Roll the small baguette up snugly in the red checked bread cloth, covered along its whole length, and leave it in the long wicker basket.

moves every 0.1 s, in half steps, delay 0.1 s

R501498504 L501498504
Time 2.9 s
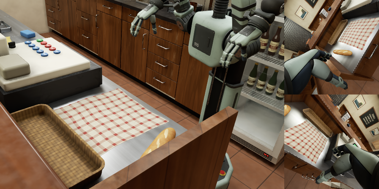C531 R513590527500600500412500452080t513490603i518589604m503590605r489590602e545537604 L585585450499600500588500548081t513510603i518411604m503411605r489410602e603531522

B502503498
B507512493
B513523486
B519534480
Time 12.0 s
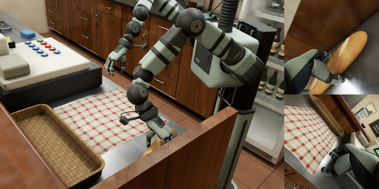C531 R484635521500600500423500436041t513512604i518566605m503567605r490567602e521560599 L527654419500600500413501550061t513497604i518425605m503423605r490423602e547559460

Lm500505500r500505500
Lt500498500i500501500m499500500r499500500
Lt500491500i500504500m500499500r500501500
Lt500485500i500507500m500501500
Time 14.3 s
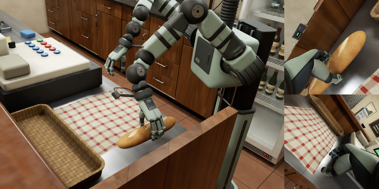C531 R484635521500600500423500436041t513512604i518566605m503567605r490567602e521560599 L516645431500600500445500583054t513493604i518427605m503427605r489426602e551552476

L452500557502564501500e502498497
L451500558503564499500e502500501
L452500559503562499500e499502502
L451502561502562501500e496504495
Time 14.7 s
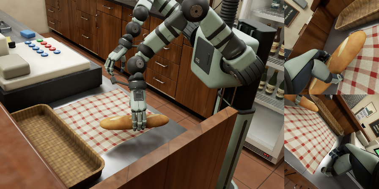C531 R484635521500600500424500436041t513512604i518566605m503567605r490567602e521560599 L504645444501600500491500600054t513493604i518427605m503427605r489426602e553551477

L451506558502562501500e495506494
L452510557502562501500e493506503
L453512558503562499500e492508504
L455514559501562498500e488512489
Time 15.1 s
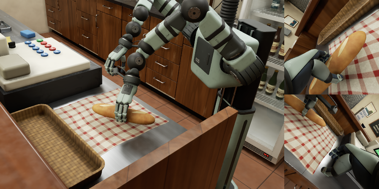C531 R484635521500600500423500436041t513512604i518566605m503567605r490567602e521560599 L493646457500600500538500592054t513493604i518427605m503427605r489426602e552551477

L457514553502556501500e486516485
L470520537502542501500e486518493
L481524524502528501500
L492522512500514500500
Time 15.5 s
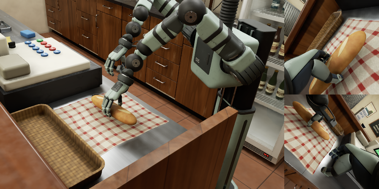C531 R484635522500600500424500436041t513512604i518566605m503567605r490567602e521560599 L483650469500600500572500569054t513493604i518427605m503427605r489426602e550554475

L501518503500504500500
L503510499
hold
hold
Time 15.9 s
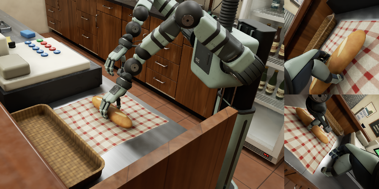C531 R484635522500600499423500436041t513512604i518566605m503567605r490567602e521560599 L482653470500600499576501564054t513493604i518427605m503427605r489427602e548557475

hold
L504504498t500493500i499503500m500502500r501501500
Lt500499500i500500501m500500501r500500501
Lt500501500i500499500m500499500r500499500
hold
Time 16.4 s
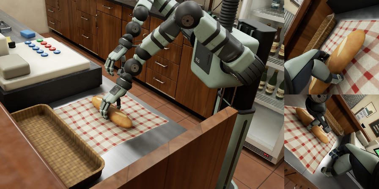C531 R484635522500600499423500436041t513512604i518566605m503567605r490567602e521560599 L482654470500600499576500565055t513494604i517426606m503427606r490426603e548557475

Lt500501500i500499499m500498499r500499500
L503498499t500501500m500498500r500498500
Lt500505500i500495500m500495500r500495500
Lt500507500i500494500m500495500r500495500
Lt500505500i500496500
Lt500502500
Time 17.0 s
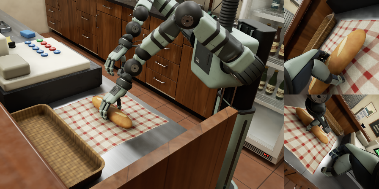C531 R484635521500600500424500436041t513512604i518566605m503567605r490567602e521560599 L482654470500600500576500565065t513499604i518422605m503422605r489421602e548557475

L503490499
L503474499
L503458499
L502444497
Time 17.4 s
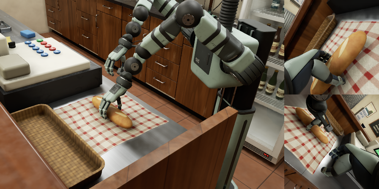C531 R484635521500600500423500436041t513512604i518566605m503567605r490567602e521560599 L482652470500600500576500565069t512502604i518420605m503420605r489420602e549555475

L502448497
L503470499
L503488499
L501496498
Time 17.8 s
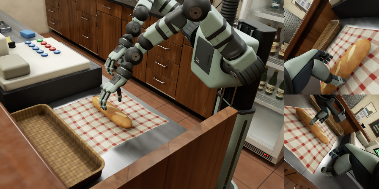C531 R484635522500600499424500436041t513512604i518566605m503567605r490567602e521560599 L482642470500600500576500565069t512502604i518420605m503420605r489420602e553550475

hold
hold
hold
hold
R508506488 L517500500t500498500i500503500m500502500r500501500
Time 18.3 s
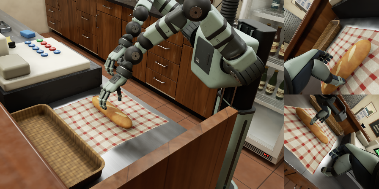C531 R484635521500600500423500436041t513512604i518566605m503567605r490567602e521560599 L482642470500600500576500565069t512502604i518420605m503420605r489420602e553550475

R514514476 L533502501t500494500i500507500m500505500r500504500
R520530463 L556504499t500491500i500510500m500509500r500508500
R525548456 L576508498t500489500i500506500m500511500r500510500
R523560460 L585510500t500495500i500506500m500505500r500506500
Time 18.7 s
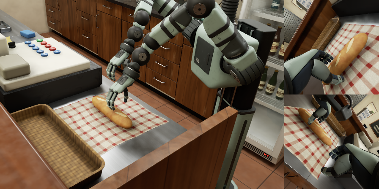C531 R487641516500600499424500436041t513512604i518566605m503567605r490567602e519560593 L491643471500600499576500565055t513495604i518428605m503427605r489425602e556547474

R517562468 L588514502t500495500i500504500m500505500r500504500
R511554481 L588518502t500498500i500502500m500501500r500503500
R507544490 L585524502t500493500i500504500m500502500r500503500
R505532496 L577528504t500498500i500501500
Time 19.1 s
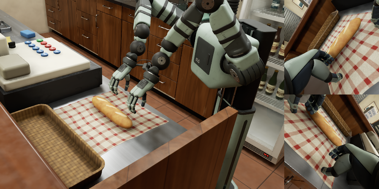C531 R490653509500600500424500435041t513512604i518566605m503567605r490567602e513565583 L509647471500600500576501564045t513489604i518432605m503432605r489431602e562542474

R503524499 L565530503t500497500i500503500m500502500
R502514501 L545530501t500501500i500499500m500501500
R500506500 L524530500
L510528500e472524498
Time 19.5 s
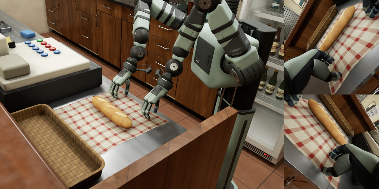C531 R490658509500600499424499435041t513512604i518566605m503566605r490567602e511569581 L521654472500600500576501564040t513487604i518434605m503434605r489433602e561543477

L504522501t500501500e472524488
L502514501e478516485
Rt499500500 L502512501m500499500e483514486
hold
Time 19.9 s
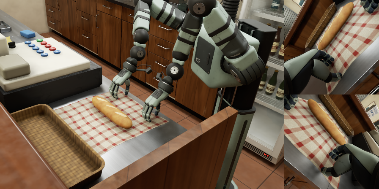C531 R490658509500600499424499436041t513512604i518566605m503566605r490567602e511569581 L522657472499600499576501565041t512488604i517434605m503434605r489433602e557547476

Li500499501
Rm500501501 L503512499m500498501
hold
Li501499501
Rt500502500i500498500m500499500r500498500 Lt501498500i501501500m500501500r500502500
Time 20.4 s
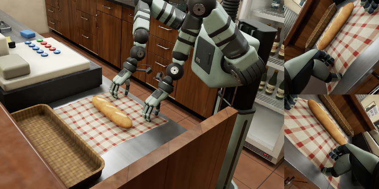C531 R490658509499600499424499436041t513512604i518566605m504566605r490567602e511569581 L522657472499600499576502565042t512488604i517434605m503434605r489433602e556547475

Rt500505500i500495500m500495500r500495500 Lt501495500i500505500m500505500r500505500
Rr500495500 Lr500505500
Rt500505500i500495500m500495500r500495500 Li500505500m500505500r500505500
Rt500504500i500496500m500495500r500495500 Li500505500m500505500r500506500
Rt500504500i500496500m500495500r500495500 Lm500505500r500506500
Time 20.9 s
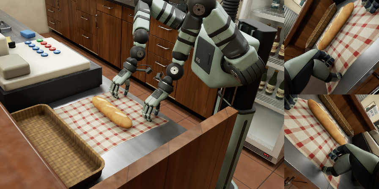C531 R490658509500600499424499436034t513515604i518561605m504562605r490562602e511569581 L522657472499600499576502565038t512487604i517436605m503438605r489438602e556547475

Rt500504500i500496500m500495500r500495500 Lt500495500i500505500m500505500r500506500
Rt500504500i500496500m500495500r500495500 Lm500505500r500506500
Rt500504500i500496500m500495500r500495500 Lt500495500i500506500m500505500r500506500
Rt500505500i500496500m500495500r500495500 Lt501494500m500505500r500506500
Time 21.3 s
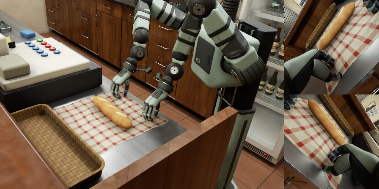C531 R490658509500600499424499436026t512518604i518556605m504557605r490556602e511569581 L522657472499600499576502565034t512486604i517436606m503444605r489445603e556547475

Rt500505500i500495500m500495500r500494500 Lm500505500r500506500
Rt500505500i500495500m500495500r500494500 Lt501494500i501507500m500505500r500506500
Rt500505500i500495500m500495500r500494500 Lt501493500m500505500r500506499
Rt500505500i500495500m500495500r500494500 Li500508500m500505500r500506499
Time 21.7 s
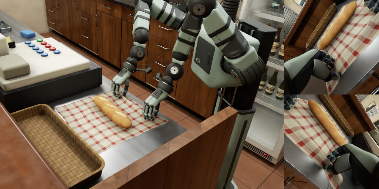C531 R490658509500600499424499436016t513523605i518551605m504552605r490549602e511569581 L522657472498600499576502565028t512484605i517437606m503450605r489452603e556547475

Rt500505500i500495500m500495500r500494500 Lt500493500i500509499m500505500r500506500
Rt500506500i500495500m500495500r500494500 Lt500493500i500509499m500505500r500505500
Rt500506500i500495500m500495500r500494499 Lt500493500i500510499m500506500r500504500
Rt500506500i500494499m500495500 Lt500493500m500506500
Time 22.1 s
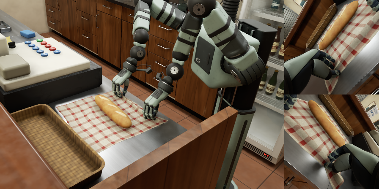C531 R490658509500600499424499436005t513528605i518545606m504546605r490542603e511569581 L522657472498600499576502565017t512478605i518441606m503456606r489459602e556547475

Rt500506500i500494499m500495500 Lt501493500i500507500
Rt500507500m500495500 Lt501492499i500507499
Rt500505499i500497499m500498499 Lt501491499i500507499
Rt501517494i499491496m500495497 Lt501490499i500507500
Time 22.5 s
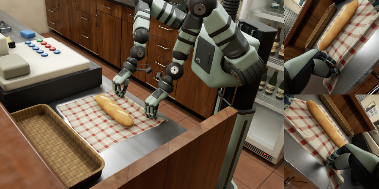C531 R490658509499600499424499436000t513530606i518541605m504542606r490538602e511569581 L522656472499600500576501565007t512475606i518449606m503462606r489462602e556547475

Rt503527488i498485493m501491495 Lt501490499i500505500
Rt504534483i497481490m501489494 Lt501489499i500505500
Lt501488499i500506499
Lt501487498i500506498
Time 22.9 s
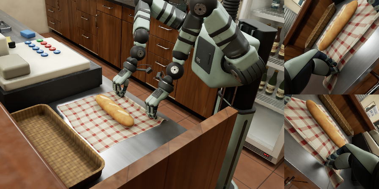C531 R490658509500600499424499436000t513532606i518541605m505541606r490538602e511569581 L522656472500600500576500565001t512472606i518456606m503462606r489462602e557547474

Rt504532484 Lt502485496m500502499
Lt503473491i499509496m501505497
Lt504464485i498514493m501508495
Lt505462482i498516492m502509494
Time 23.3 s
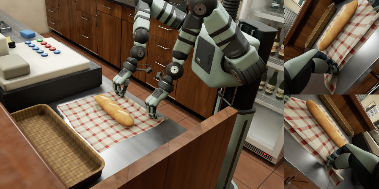C531 R490658509500600499424499435000t513533605i518542605m503539605r490538602e511569581 L522656472500600500576500565000t512470607i518459605m503461606r489462602e557547474

Lt504463483
R500502500503500499500 L502512497501500498500
R502498501504500498500 L502508497502500497500m502509495
R507486504507500493500 L506494499504500493500
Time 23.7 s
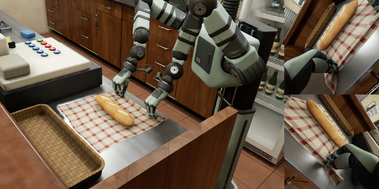C531 R490658509500600500424500436000t513533605i518542605m503539605r490538602e511569581 L522657472500600500576500565000t512468606i517459605m502462605r489462602e557547474

R515476510511500488500e509484504 L512482503508500488500
R526474518513500485500 L523476513510500485500
R534478528515500486500 L533476522513500485500
R535480531515500486500 L537478528513500485500
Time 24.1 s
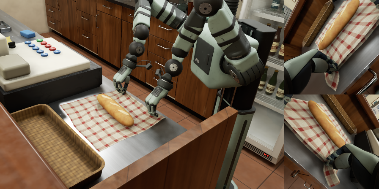C531 R493654512509599507424511436000t513533605i518542605m503539605r490538602e513565582 L524654474508599506576490564000t512466606i517458605m502462605r489462602e561543468

R534484528513500485500 L534482528512500486500
R524488521511500488500 L528486524511500488500
R515492513508500491500 L522490517508498488500
R510496507 L513494509
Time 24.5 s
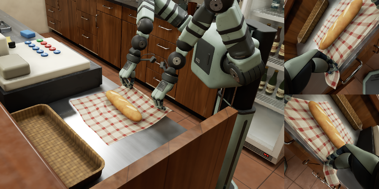C531 R500650518519597516426525438000t513533605i518542605m503539605r490538602e516561583 L531649480518597516574476562000t512466606i517458606m502461605r489462602e567539463

L506498502501500498500
hold
Li498518491
hold
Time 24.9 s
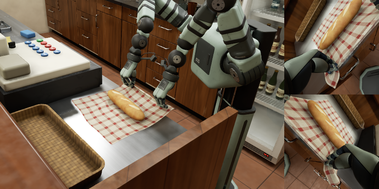C531 R501650519521596518426527438000t513533605i518542605m503539605r490538602e516560583 L533649481521596517573473562000t512466606i518458606m502461605r489462602e568539463

hold
hold
R495492494 L495488494500504500500
R486482488499500502500 L483476489499510502500
R478472483 L473464479499514502500
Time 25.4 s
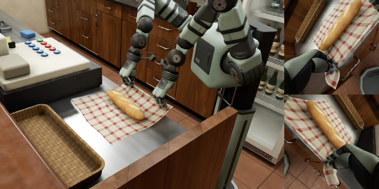C531 R500649518521596518426527438000t513533605i518542605m503539605r490538602e516560583 L532647480521596517575473561000t513465606i519457606m502462605r489462602e569539462

R471464475499498502500 L463456472500518500500
R461464469500492500500 L451458465501520498500
R454470464502484497500 L443464459502522497500
R448480460505478496500 L435478456503524495500
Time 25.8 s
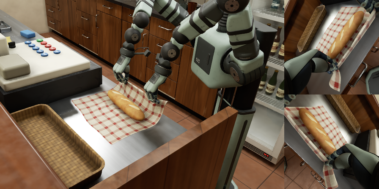C531 R492642512520596518429527435000t513533605i518542605m503539605r490538602e518558580 L523638474524596514582472549000t513464605i519456606m502462605r489462602e574537455

R445490456505476496500 L434492455503526495500
R447500457504474498500 L437506455503528495500
R449508461504472498500 L440516457502528494500
R454514464504474498500 L447522461501526496500
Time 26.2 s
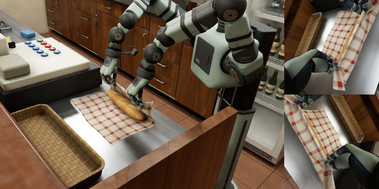C531 R480640503519595526444532424000t513533605i518542605m503539605r490538602e516560568 L508637463531595511589467531000t513463605i519456606m502461606r489462602e571541448

R459518467503476499500 L454526469501524498500
R468522476502478501500 L465530476500522500500
R477522484499480502500 L475532483500520500500
R487520494499484502500 L490526493500516500500
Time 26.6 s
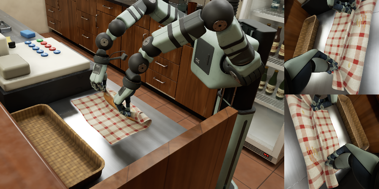C531 R472645496515594531459534416000t512534605i518542606m503539605r490538602e515567555 L498643455534594505593466515000t513463605i519456606m502462606r489462602e563548445

R497518501500488500500 L502518501500512500500
R502512504 L507510504500508500500
R502504504500498500500 L505504503
hold
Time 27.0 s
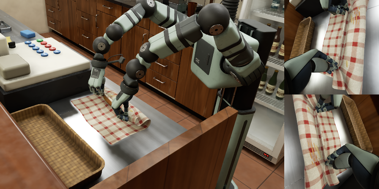C531 R470649495513594532465534413000t512534605i518542606m503539605r490538602e514570553 L497647455535594502594465507000t513463605i519456606m502462605r489462602e560551444

hold
hold
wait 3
R501498503t504529485i497481490m502493496r500501500 L501498498t503471485i496520491m502508495
R497494501t502519491i498489495m501499498r499505501 L499494497t502482492i497512495m501501498r500495501
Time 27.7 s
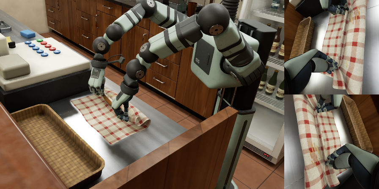C531 R470649495513594532466534413000t512534605i518542606m503539605r490538602e514570552 L497647455535594503594465507000t513462605i519455606m502462605r489462602e560551444

R497484498t501501497i499504499m500510500r500510501 L497484498t500502498i498498498m500489500r500490500
R496472499499500502500t500488500i500512500m501518502r499516501 L493474496499500502500t499515499i499490499m500486500r500483500
R502458508498506503500t500486500i501515500m501517501r500512500 L497462498499498504500t499519500i499488499m501482501r500488500
R511454522492512504500t500487501i501512499m501511500r501508499e498476542 L501454503497494508500t499518500i500491499m501487500r500491500
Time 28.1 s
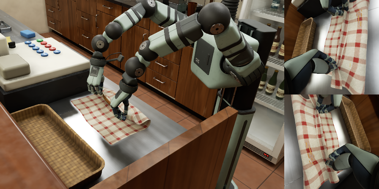C531 R469645495512594532465534413001t513533603i517547605m503548605r489547603e515569552 L496644454534594502594466507000t513464604i518451606m503454605r489453602e561550445

R528464548484524509500t500494500i500504499m500503499r501505499e490474597 L505464511495490514500t500508501i500497500m501494500r500496500
R541478571481534514500t500499500i500499500e492476633 L509482518494488520500t500501501m500499500r500497500
R549484584477540516500m500499500e505482642 L514490522493484522500t500499500m500501500
R556486591473544518500 L514492522492482526500
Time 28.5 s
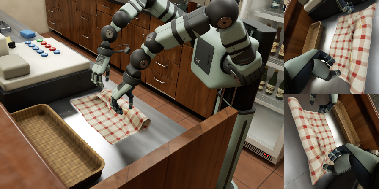C531 R474638504510597521448523417023t513522604i518558605m503557605r490556602e514563571 L497637455524597502596476515025t512480605i518443605m504442605r489444602e566545446

R556488584474540516500 L515492520493480529500
R541492557483528510500 L517492521493480529500e506486523
R521496529491516506500 L518494520491480528500e498488535
R509500508 L516494518490478529500e492488550
